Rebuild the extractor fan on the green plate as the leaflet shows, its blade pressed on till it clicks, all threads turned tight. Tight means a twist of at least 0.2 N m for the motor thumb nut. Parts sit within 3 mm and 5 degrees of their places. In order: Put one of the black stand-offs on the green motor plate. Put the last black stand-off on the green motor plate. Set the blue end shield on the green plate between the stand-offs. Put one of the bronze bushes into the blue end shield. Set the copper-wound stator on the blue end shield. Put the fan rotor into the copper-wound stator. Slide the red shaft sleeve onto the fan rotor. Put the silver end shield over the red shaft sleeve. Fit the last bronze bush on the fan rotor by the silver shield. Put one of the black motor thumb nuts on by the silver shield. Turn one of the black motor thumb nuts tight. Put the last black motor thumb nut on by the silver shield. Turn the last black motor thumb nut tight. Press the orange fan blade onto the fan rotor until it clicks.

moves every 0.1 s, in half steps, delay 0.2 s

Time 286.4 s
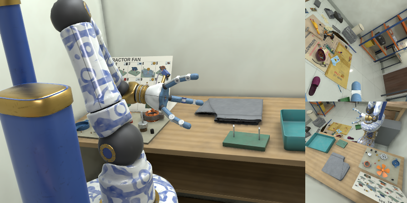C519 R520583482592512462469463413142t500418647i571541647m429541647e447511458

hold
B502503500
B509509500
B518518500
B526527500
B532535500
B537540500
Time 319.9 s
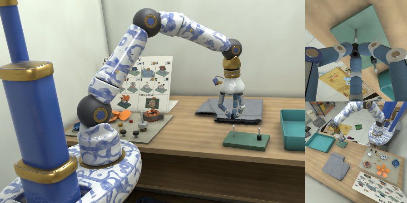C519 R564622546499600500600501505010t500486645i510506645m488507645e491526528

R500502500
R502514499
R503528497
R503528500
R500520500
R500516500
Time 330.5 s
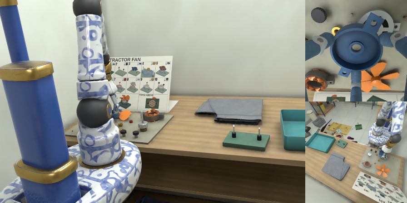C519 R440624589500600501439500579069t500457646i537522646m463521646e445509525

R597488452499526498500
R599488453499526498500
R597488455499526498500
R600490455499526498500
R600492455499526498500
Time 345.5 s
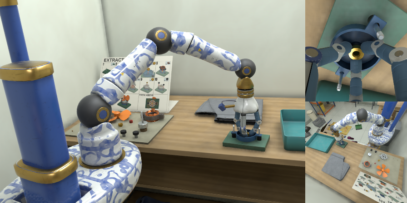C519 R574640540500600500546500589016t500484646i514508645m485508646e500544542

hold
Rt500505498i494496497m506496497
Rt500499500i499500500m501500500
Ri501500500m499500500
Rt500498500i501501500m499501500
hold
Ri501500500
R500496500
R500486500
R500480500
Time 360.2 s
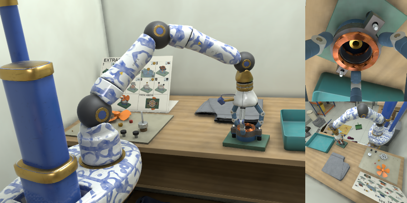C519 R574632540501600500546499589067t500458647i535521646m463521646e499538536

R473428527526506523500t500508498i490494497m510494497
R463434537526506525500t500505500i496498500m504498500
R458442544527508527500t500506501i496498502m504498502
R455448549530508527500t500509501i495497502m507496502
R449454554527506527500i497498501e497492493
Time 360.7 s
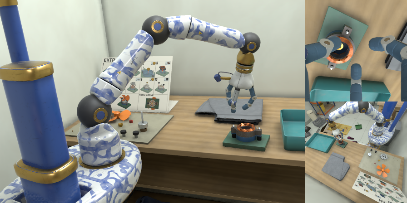C519 R566612548482596521552491585047t500467646i526515645m472516645e498533529

R443456559527506527500t500505500i496497500m504497500e490488498
R434462561527506527500t500505498i493496497m507496497
R427466562526506528500t500514494i480488490m518490491
R421472561523506528500t500502500i496498499m504498499
R414478562520506525500t500506498i492495497m509495497
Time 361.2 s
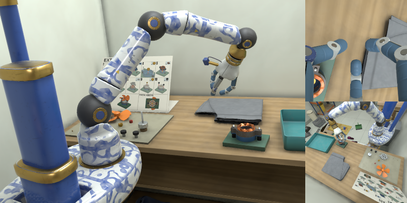C519 R549600564462581545560484578027t500478645i518511645m481511645e495529526

R409482556518506522500t500492504i510506505m490505505
R404486553514506520500
R401494547510504518500
R399500541507504515500
R396506533503504513500t500499500
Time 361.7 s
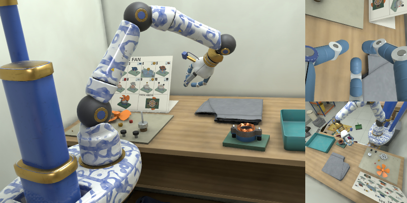C519 R525594580451564559568486572025t500478647i517510646m482510646e485521525

R393512527500504510500
R393520520498504507500
R396528512495504507500
R401538508494504505500
R407550503493504503500
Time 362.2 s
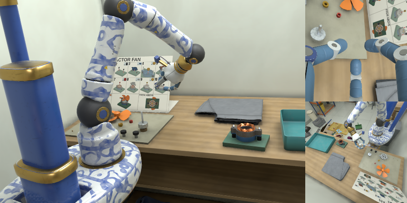C519 R495597587448558562573492568030t500477647i519511646m480511647e470512522

R425560499493504503500
R445566499494504505500
R468560498
R486544499497502503500e516514529
R496524498
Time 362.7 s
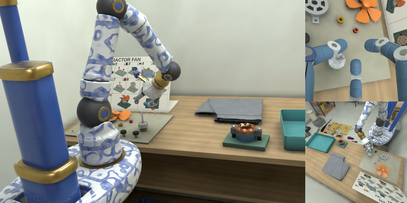C519 R474613588448559561576499565030t500477647i519511646m480511647e465511522

hold
hold
hold
hold
hold
R504514499
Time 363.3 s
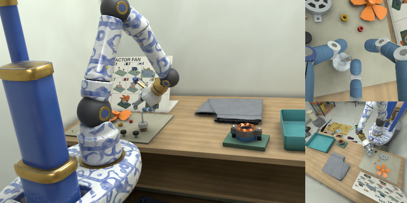C519 R474618587448560561576500565030t500477647i519511646m480511647e467513526

R507528499
R507532499
R502532499t500503500i498499500m503499500
R500530500t500505500i496498500m505498500
R500524500t500505500
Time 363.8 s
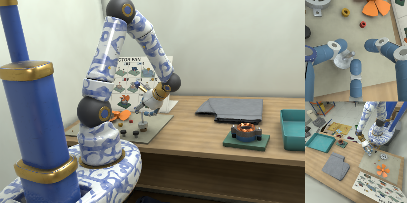C519 R475624587448560561576500565030t500477647i519511646m480511647e471515529

R500514500t500505500i496498500m505497500
Rt500505500i496498500m504497500
Rt500505500i496498500m504497500
Rt500505500i496498500m505497500
Rt500505500i496497500m505497500
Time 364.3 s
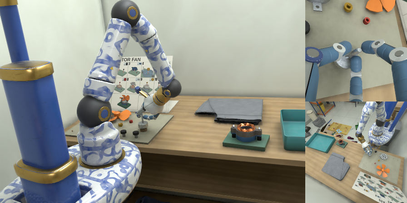C519 R475628587448560561576500565015t500485647i514508646m486508647e474518532

Rt500501499i496497500m501500499
Rt500502499i500499500m502498499
Rt500507496i494496496m508495495
Rt500512495i489493493m514491492
Rt500515493i485491490m517489489
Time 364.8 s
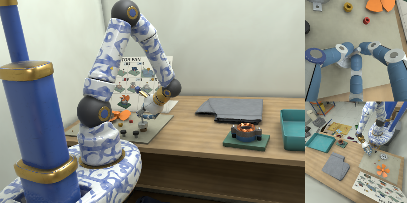C519 R475628587448560561576500565010t500487647i511507647m489507647e474518532

Rt500514493m514489491
Rm511489492
R500496500i488491492
R500480500m510488493
R503462497
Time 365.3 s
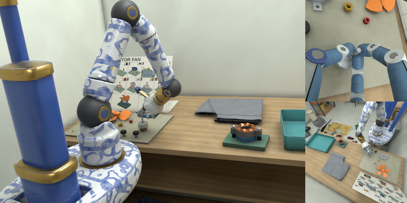C519 R475628587448560561576500565004t500489647i508506645m494507645e474518532

R514452491500502500500
R530452483500506500500i489491492m509487492
R556456470500510500500
R577460461500512500500
R588468457500512500500
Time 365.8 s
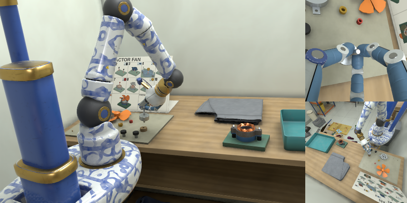C519 R480618585450560562578500562003t500489647i507505645m494506646e469513526

R591474454500512500500t500514492i490490492m508487492
R591478454500514500500
R591482454500514500500
R591484454500514500500t500515492i491491493m507487493
R593486453500514500500
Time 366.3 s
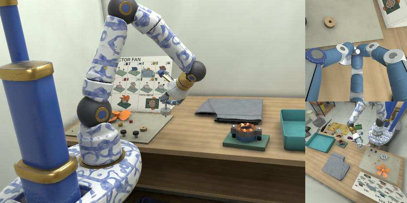C519 R505610572458560568585500552003t500488647i507505645m494505645e473513520

R595488452503514500500
R593490453503514500500
R593492453503514500500
R593494453503514500500i492491494m506486494e553536496
R596496453503514500500
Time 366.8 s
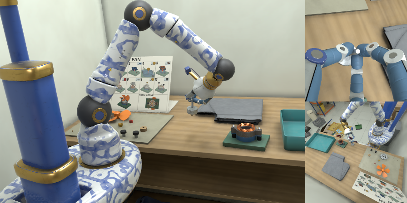C519 R532606559467559573591500541003t500488647i507505645m493505645e486519518

R594498454503514500500
R593500453503516500500
R593502453503516500500
R588506457503514500500
R579512461503512500500
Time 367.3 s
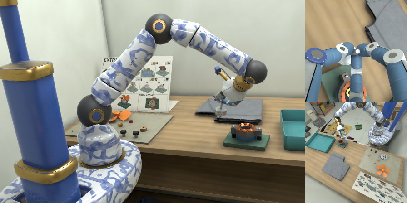C519 R558606547476557578596500529003t500488647i507505645m493505646e501531514

R560516472503510500500t500516491i493491494
R537518483503508500500
R518510493
hold
R498498501502502499500
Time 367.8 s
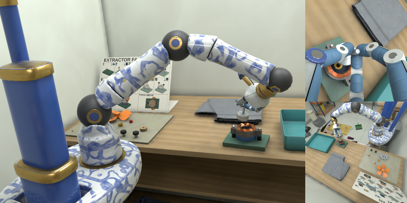C519 R575610538482555581598501521004t500488647i507505645m493505646e513544507

hold
Ri494490494m506487494
R500498500499500498500
R501502502491500495500
R501506502481500492500
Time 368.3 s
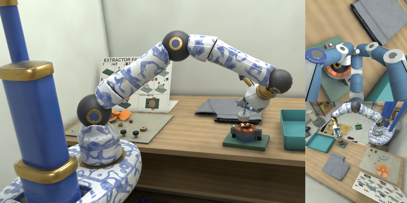C519 R575610539483555582598500520004t500488647i508504645m493505646e513544507

R501508502477500490500
R503510503480500491500
R501518502485500494500
R500524500
R500520500
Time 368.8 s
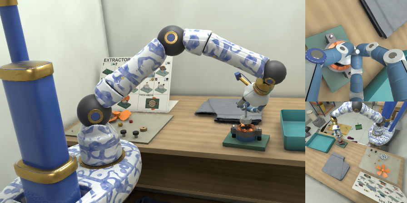C519 R576613539488569572598496520004t500488647i508504645m493505646e510541512

R498514501t500517490i495490494m505488494
R498512501e505508509
R500516500
R500520500
R499522498
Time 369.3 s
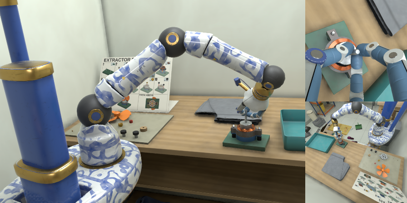C519 R576619539488570570598496521004t500488647i508504645m493505646e511542514

R500520500
R500514500
R500508500
hold
hold
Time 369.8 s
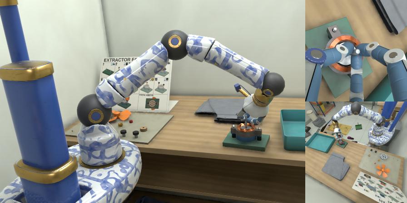C519 R576624539488570570598496520004t500488647i508504645m493505646e512545514

Rt500513493i495493496m504491496
Rt500505498i499497499m501497499
Rt500499500i501500500m499500500
Rt500499500i501501500m499501500
Rt500498500i502501500m498501500
Ri502501500m497501500
Rt500495499i505503500m493503500
Rt500494499i507504500m491504500
